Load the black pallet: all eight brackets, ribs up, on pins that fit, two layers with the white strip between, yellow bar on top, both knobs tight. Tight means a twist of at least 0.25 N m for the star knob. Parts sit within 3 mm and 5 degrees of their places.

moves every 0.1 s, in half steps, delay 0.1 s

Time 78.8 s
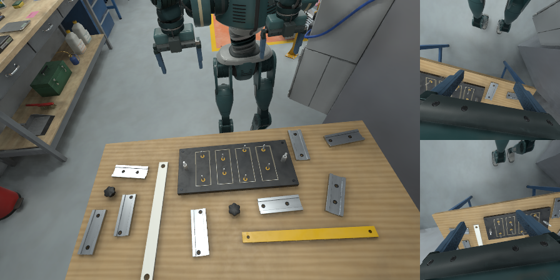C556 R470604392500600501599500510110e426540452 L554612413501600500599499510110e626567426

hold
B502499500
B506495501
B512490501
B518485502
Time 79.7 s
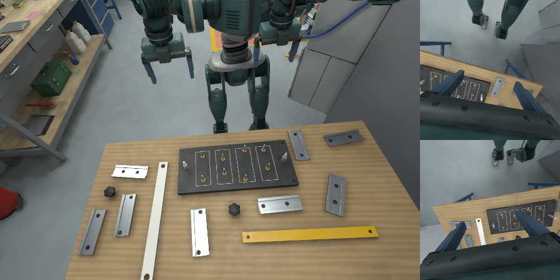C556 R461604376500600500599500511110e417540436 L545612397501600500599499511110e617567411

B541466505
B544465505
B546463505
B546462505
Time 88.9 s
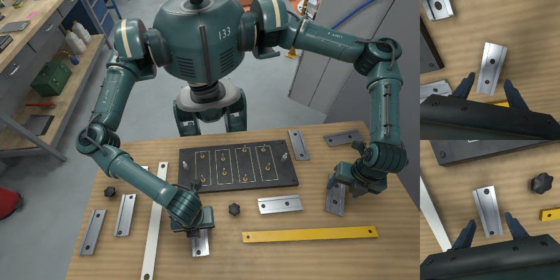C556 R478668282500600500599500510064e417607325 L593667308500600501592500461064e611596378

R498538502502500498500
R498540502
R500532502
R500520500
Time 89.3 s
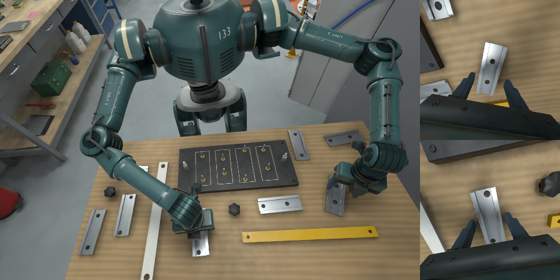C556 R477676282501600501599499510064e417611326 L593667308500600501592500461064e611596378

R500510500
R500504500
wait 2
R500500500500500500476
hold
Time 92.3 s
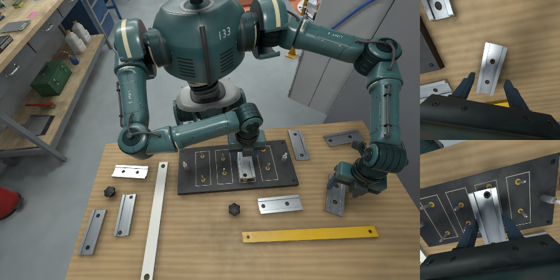C556 R519660338500600500600500505051e444610325 L593667308500600501592500461064e611596378

R505510507
R502506502
R500502500
hold
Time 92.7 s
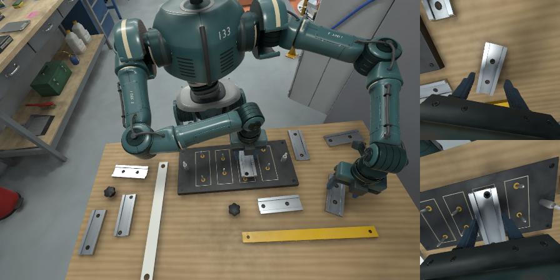C556 R520662339500600500600500505051e446611326 L593667308500600501592500461064e611596378

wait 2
R498502502 L500506502
R498506504 L500512502
R498510504 L500520504
R500514502498500500500 L500528504
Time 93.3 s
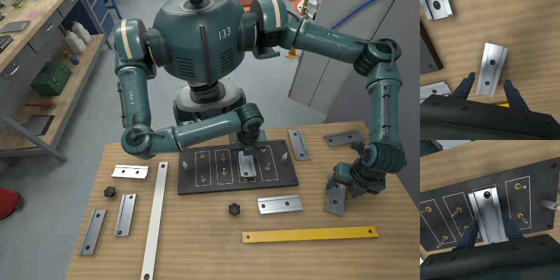C556 R519663339500600500600500505051e445611326 L593669308500600501592500461064e611597378

R500516500 L500530504
R500518500 L500528502
R500526500 L500524500
R500532500 L500518500
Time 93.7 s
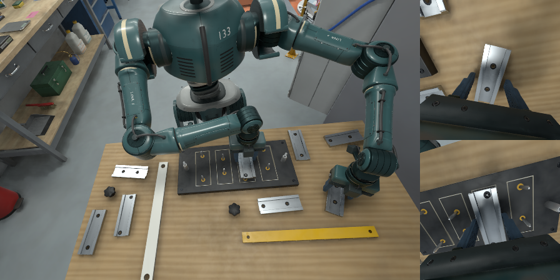C556 R519667340500600500600500505051e445613326 L593675309500600501592500461064e611599378

R500528500 L500512500498500498500
R500520500 L500508500
R500512500 L500504500500500500500
R500506500 L500502500
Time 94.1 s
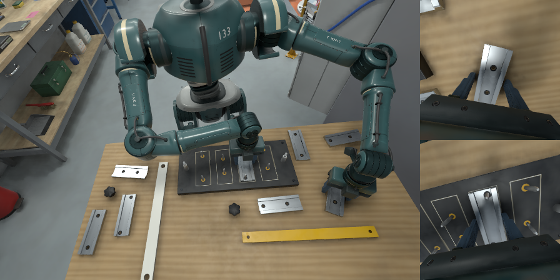C556 R519672340500600500600500505051e445615327 L593678308501600500592499461064e610600378

R500504500
hold
hold
hold
R500500500500500500500
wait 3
R500500500500500500514 L500500500500500500477
R500500500500500500513
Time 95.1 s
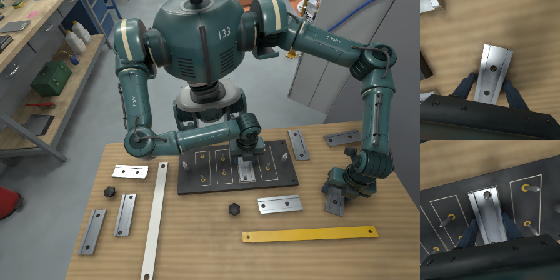C556 R519673340501600500600499505051e445616327 L593678309501600501592500461064e610601378

hold
hold
L500498500
R500488500 L500486500
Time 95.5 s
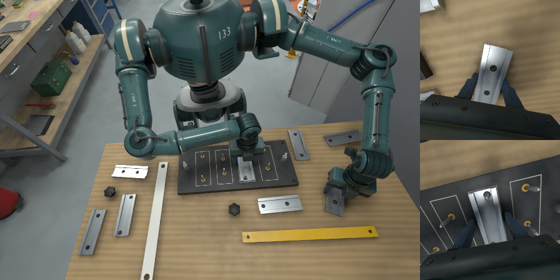C556 R519673340501600500600499505064e445616327 L593678309501600501592500461052e610601378

R498472500500502500500 L500468500
R479454492498514500500 L490440503500496500500
R452444480498528500500 L475416507500494500500
R427456470500546500500 L450414514500490500500
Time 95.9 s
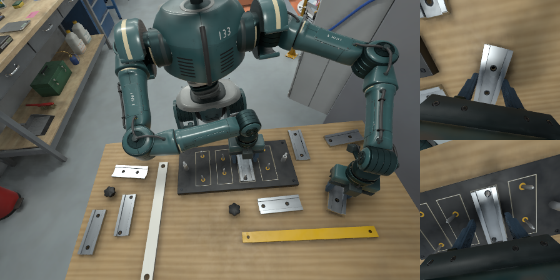C556 R518667339500600500600500501064e443613326 L593671309501600501592500462052e611598379

R412480464502560500500 L427432524500488500500
R404496459502568500500 L408458528500486500500e497482492
R402500459500568500500 L400478531502486500500e488488479
R402502459500568500500 L394492532502486500500
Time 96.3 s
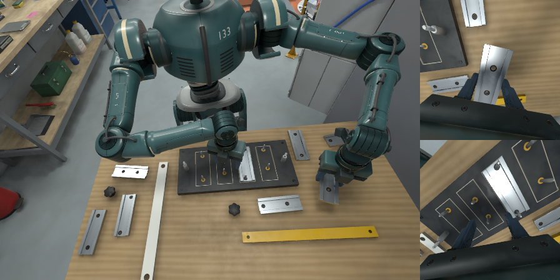C556 R500661331501600500592499461064e425611325 L579657313501600500595499470052e612593379

R404504459500568500500 L391496534500486502500
R402504459502568500500 L393500534500486502500
R404504461502568500500 L396500532500486502500
R404504461500568502500 L394500532502486500500e463504452
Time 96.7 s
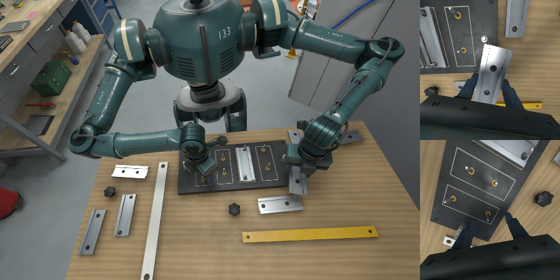C556 R477662321501600500557500418064e400612332 L553656321501600500598499481052e606594370

R404502459500568502500 L394500532502486500500e456500447
R402502459500568500500 L394498532500486500500
R402504459500568500500 L393498534500486500500
R402502459500568500500 L393500534500486500500
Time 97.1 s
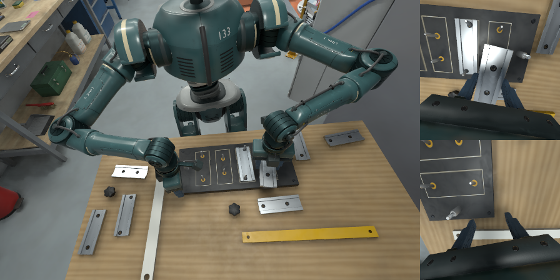C556 R456662313501600500509500400064e384610340 L531656327501600500600499491052e595595358

R404502459500568500500 L396502532500486502500
R404504459500568500500 L404504529500488502500
R404504461500568500500 L414508527500490500500e430508460
R404502461500568500500 L433514521500492500500e443510471
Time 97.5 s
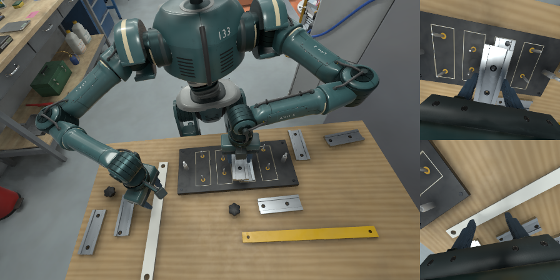C556 R438663305501600500465500406064e376608347 L512656333501600500600499500052e584598350

R402502459500568500500 L452518515500494502500e462512484
R404502459500568500500 L475518509e475508491
R404504459500568502500 L489518505e488508497
R404502459500568502500 L496510500500500500500
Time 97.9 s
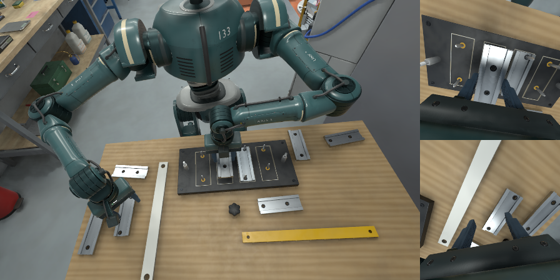C556 R415664295501600500420501440064e369605355 L500661336501600500600499504052e574600346

R406502461500566500500 L500506500
R412504464500562500500
R419506467500556500500
R439508473500542502500
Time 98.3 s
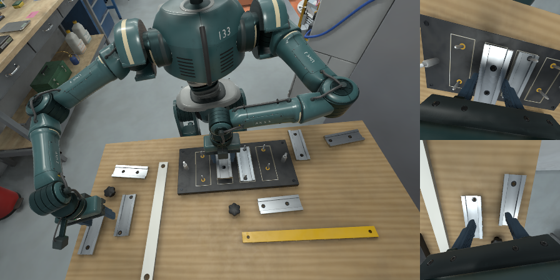C556 R397664287501600501402501479064e368604356 L500662336501600500600499504052e574600346

R454512481500528502500
R471512487500514500500
R485514492
R494512497
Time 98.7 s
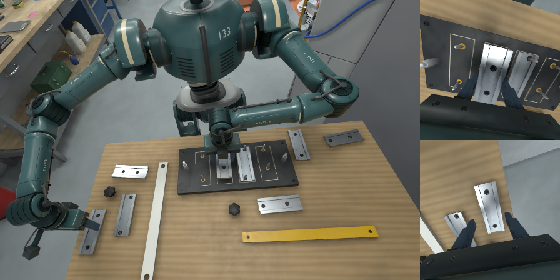C556 R386667282501600501400501503064e369605355 L500662336501600500600499504052e574600346

hold
R500502500498500502500
hold
hold
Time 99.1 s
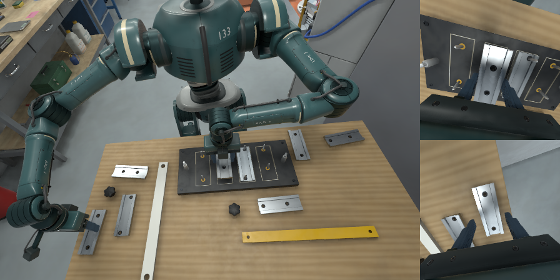C556 R386668282500600500400500502064e369605355 L500662336501600500600499504052e574600346

R500506500 L500502500
R500512500 L498504500
R502520500 L498510500
R502526498 L500514500
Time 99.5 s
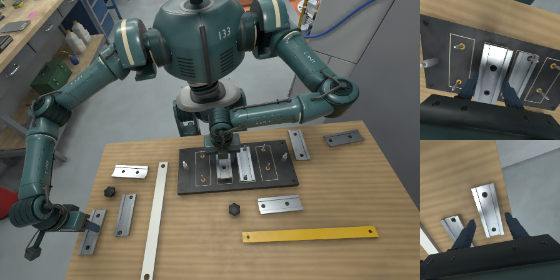C556 R386670282500600500400500502064e369606355 L500663336501600500600499504052e573601346

R500530498500498500500 L502516500
R498528500 L500518500
R500522500 L500526500
R500518500 L500532500
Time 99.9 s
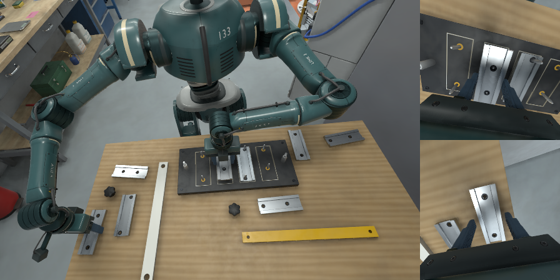C556 R386675282500600500400500502064e370608354 L500666336501600500600499504052e573603346

R500514500 L500528500
R500508500 L500518500
L500510500
R500500500 L500506500
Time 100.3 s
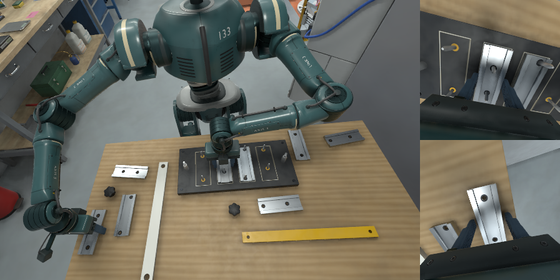C556 R386678282500600500400500501064e371609354 L500672336501600500600499504052e573606347

hold
L500500500
hold
hold
R500500500502500500476 L500502500500500500514
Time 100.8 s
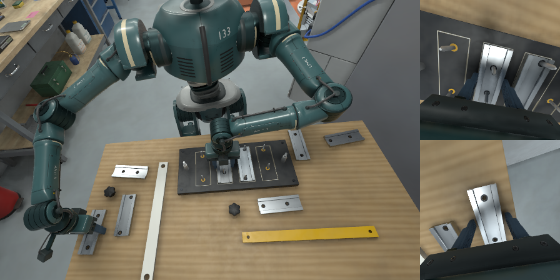C556 R386678282500600500400500501064e371609354 L500673336501600500600499504052e573606347

L500502500500500500513
R500500500500500500500
R500500500
hold
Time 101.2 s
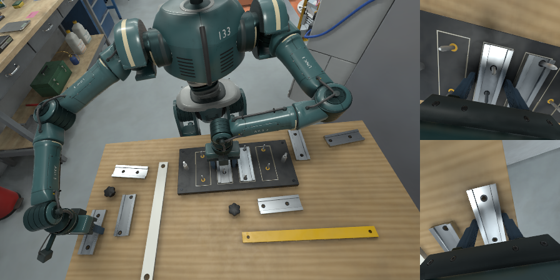C556 R386678282500600501400500502051e371609354 L500673336501600500600499504065e573607347

hold
R500492500 L500490500
R500476500 L500474500
R509452505 L513456489
R526430515 L533442474
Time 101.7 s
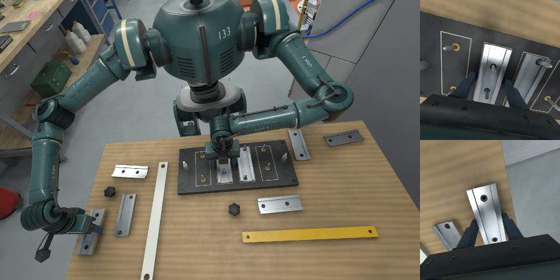C556 R386675282500600501400500502051e370608354 L500669336501600500600499504065e573605346

R549430528 L553448458500502500500
R572446540500498500500 L569470445500508500500
R587468550 L571488444500524500500
R595482553 L560496450500546500500e534482518
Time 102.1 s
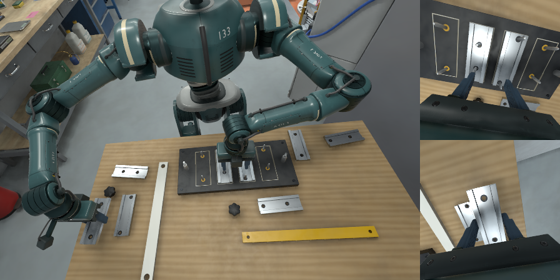C556 R401662290500600500400500501051e367604357 L514660325501600500600499496065e584599351

R594488555502498498500 L551500459500562500500e523484513
R594490555 L549500461500568500500e521488512
R594490555 L549500461500570500500
R595490553500498500500 L549500461500568500500
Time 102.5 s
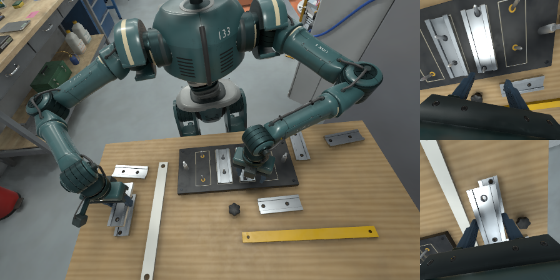C556 R418660301500600500400500500051e367604357 L524660318500600500590500456065e588596353

R595492553500496500500 L549500461500568500500
R597490553 L547500459498568500500
R595488553e537512460 L547502461498568500500
R595488553 L546504463500568500500
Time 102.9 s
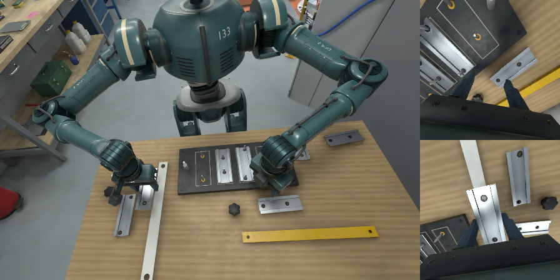C556 R438658312500600500400500498051e373608351 L534660310500600500558500419065e591596355

R594490555500498500500 L546506465500566500500
R593490553502496500500 L540512468498558500500e504496502
R593488553 L531516473498544498500
R595488553500498498500 L524522481500528498500
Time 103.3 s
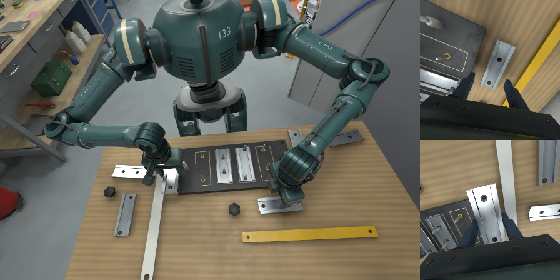C556 R458656324500600501400500496051e384611341 L543662303500600501517500401065e593596357

R589496550e578498452 L515524490500514500500
R579506545500498498500e571492460 L507522495
R558516535 L502514498
R536528522 L500508500
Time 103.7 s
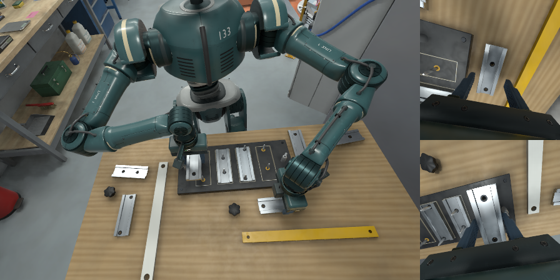C556 R477656335500600500400500495051e403613331 L546667300501600501507501400065e592598356

R519530510 L500504500
R508524503
R502514500
R498508500
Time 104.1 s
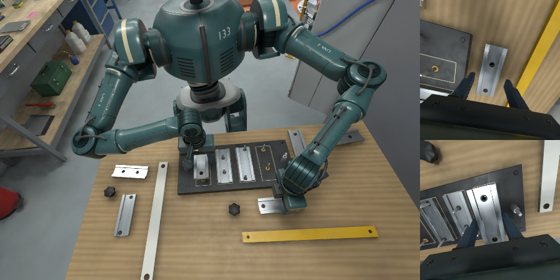C556 R480662336501600501400501495051e405616331 L546668300501600501508500400065e592598356

hold
hold
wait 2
R500502500500498502500 L498506500
R498508498 L498512500
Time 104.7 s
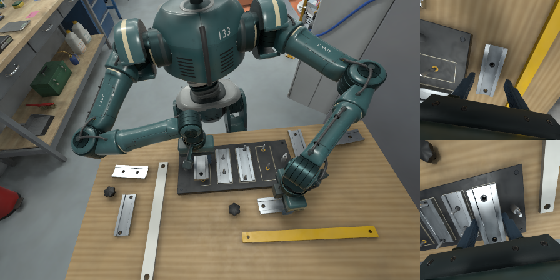C556 R479662336501600501400501495051e405616331 L546668300501600501508500400065e592598356

R500512498 L500520500
R500514500 L500526500
R500516500 L500528502
R500518500 L500526502
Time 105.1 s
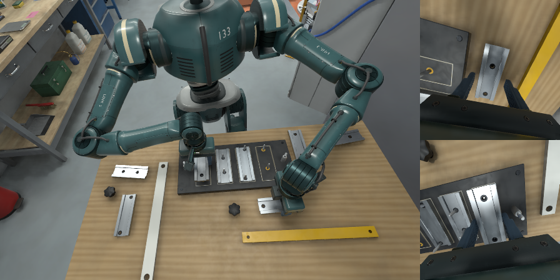C556 R479665336500600501400500494051e405617331 L546672300501600501508501400065e592600356

R500526500 L500522500
R500532500 L500518500
R500528500 L500514500
R500520500 L500508500
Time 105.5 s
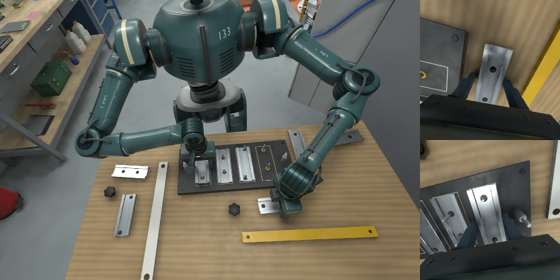C556 R479671336500600501400500494051e404620333 L546677301501600501508501400065e591603356

R498512500 L500504500
R500508500
hold
hold
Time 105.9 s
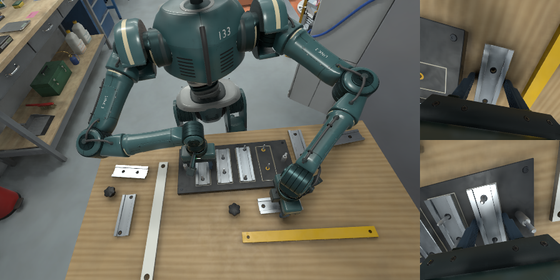C556 R479673336500600501400500494051e404621333 L546678301501600501508501400065e591603356

R500502500498500502514 L500500498500500500476
R500502500498500502510
hold
hold
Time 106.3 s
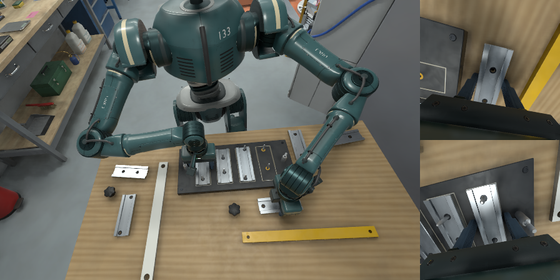C556 R479673336499600500400499495061e405621333 L546678300501600501508501400052e591603356

R500498500 L500496500
R500484500 L500484500
R500464500 L500466502500502500500
R496438498 L499448510500514500500
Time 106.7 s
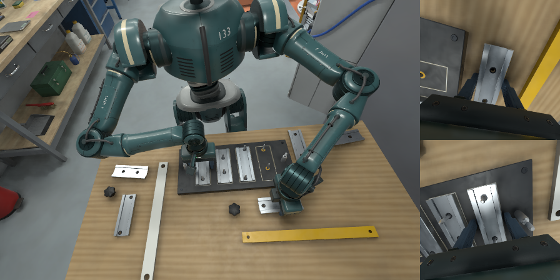C556 R479671336499600500400499494061e405621333 L546676300501600501508500400052e591602356

R489420491 L498438520500530500500e517466508
R471420473502502500500 L497442530500548500500e519464510
R453436454 L494456538500560500500e521476514
R437462438500502500500 L493472545500564500500e520484516
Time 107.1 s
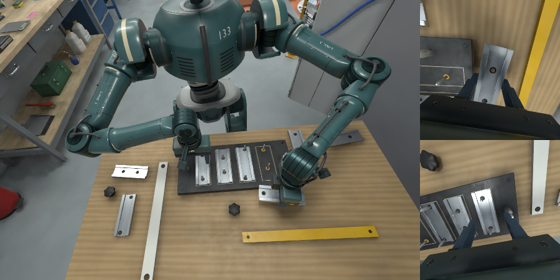C556 R475656332500600501400500495061e402613331 L545664305501600500481500402052e595596358

R429484430500502500500 L492480551500566500500e524486521
R426496427 L492488553502566500500e520490518
R426500427500502500500 L492494553502566500500e518496518
R426498425 L492496553500566500500e520496520
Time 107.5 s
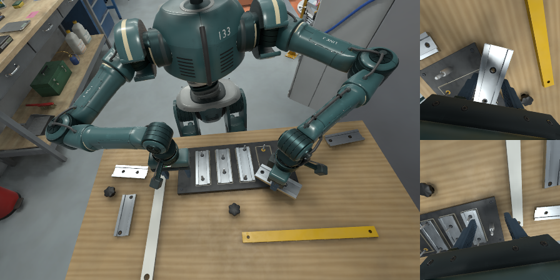C556 R458652315500600501400500497061e388607337 L543660317501600500432501426052e600593363

R426502427500502500500 L494496556500566500500e516494518
R429514432500502500500 L492496555502566500500
R435528434498504500500 L492496553502564500500
R451546450 L495498548500558500500
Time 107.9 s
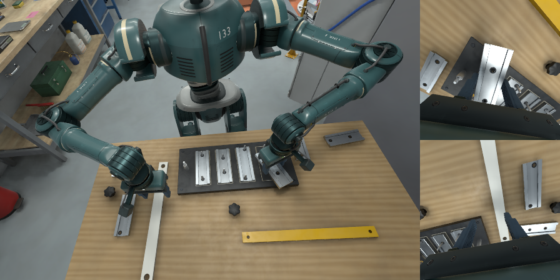C556 R445654301500600501400500498061e382605341 L541660328501600500408501462052e603592366

R469554470 L495500542500548500500
R485552486 L494502536500534500500
R496542496 L495504530500522500500
R500530498 L496508520
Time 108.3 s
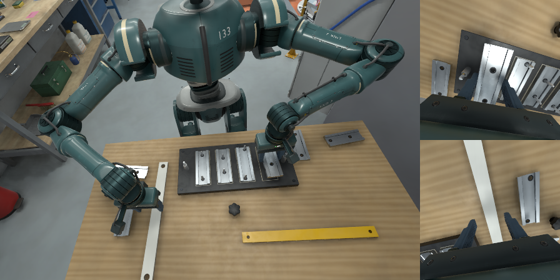C556 R439666296500600501400500499061e381609343 L540660337501600500400501494052e606593370

R502520500 L498510514
R500510500500502500500 L499506506502500500500
R500504500 L500504502
R500502500
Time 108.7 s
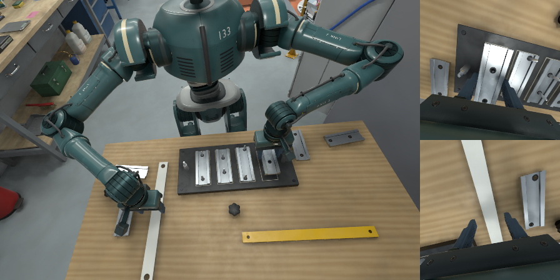C556 R439668296500600501400500500061e381610343 L540662339501600500400501495052e606593370

hold
hold
hold
R500504500500500500487 L500500500498500500500
R500512498 L502502500
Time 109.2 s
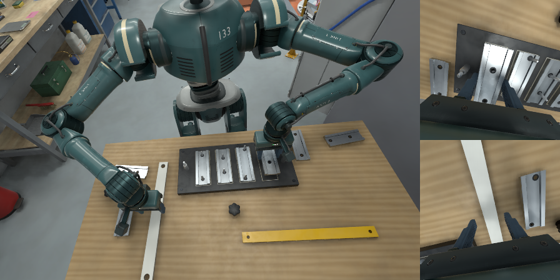C556 R439669296500600501400500500061e381610343 L540662339501600500400501495052e606594370

R500520498 L502510500
R500526498500498500500 L500514500
R500528500 L500516500
R500528500 L500518500
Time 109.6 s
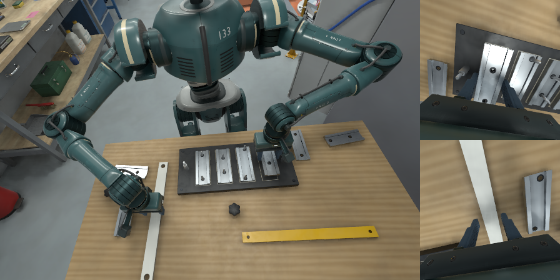C556 R439674295500600501400500499048e382612343 L540665339501600500400501495052e606595370

R500524500 L500526500
R500518500 L500532500
R500512500 L500528500e494508495
R500508500 L500520500e500500498
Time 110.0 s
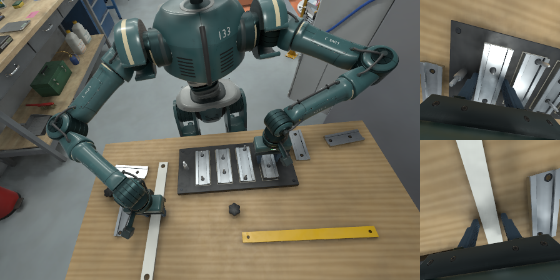C556 R439678295500600501400500499048e382613343 L540670339501600500400501495052e605597370

L500510500
L500506500
L500504500
hold
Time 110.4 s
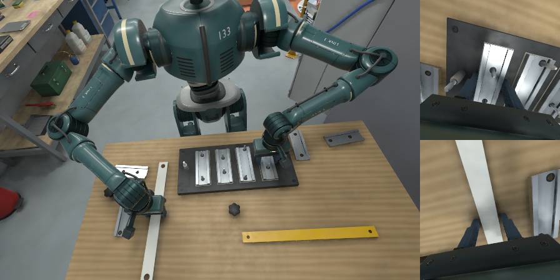C556 R439678295500600501400500499048e383614343 L540673339501600500400501495052e605598369

hold
R500500500500500500476 L500502500498500500514
L500502500498500500513
hold
hold
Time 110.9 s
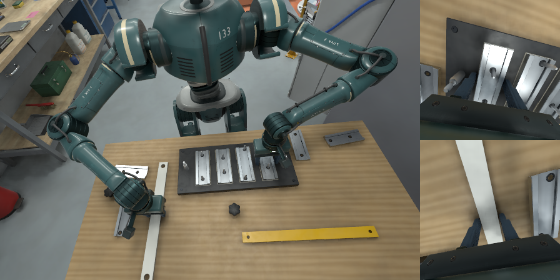C556 R439678295500600501400500499037e383614343 L540673339501600499400501495064e605598369

hold
hold
R500492500 L500490500
R500476500 L500472500
R506456503500494500500 L500446500
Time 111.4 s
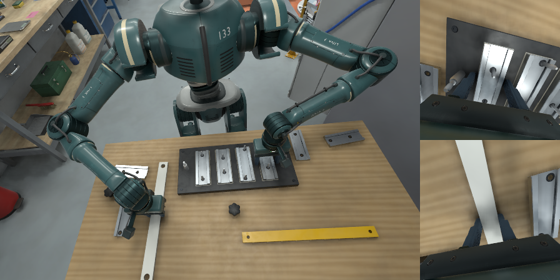C556 R439678295500600501400500499035e383614343 L540672339501600499400501495065e605598369

R513440508500484500500 L500422500
R521438512500472500500 L512412503500498500500
R528450517500462500500 L533418508502494500500
R536464522500454500500 L549442510502480500500
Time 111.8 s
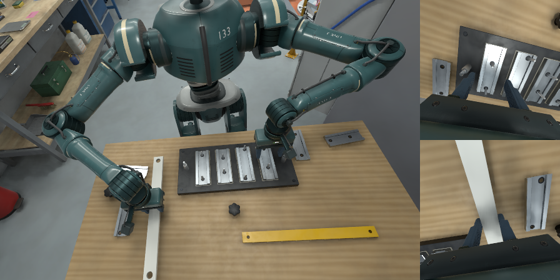C556 R442667297500600501401500487035e382610342 L541657339501600499400501495065e607591371

R541474525500452500500 L557474511500456500500
R545482527500452500500 L561494511500438500500
R547488527500452500500 L561502511502434500500
R547492527500452500500e524494481 L561502511502434500500e528496555
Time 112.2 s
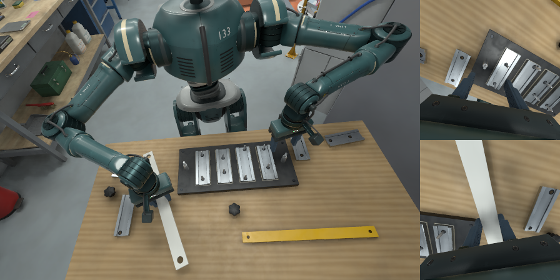C556 R450661302500600500411500454035e385608339 L552650341501600499406501466065e614588383

R547494527502452500500 L561500511500434500500
R547494527500452500500 L559498511500434500500
R547494527500454500500 L561500511500434500500
R547494527500454498500 L561502511500432500500
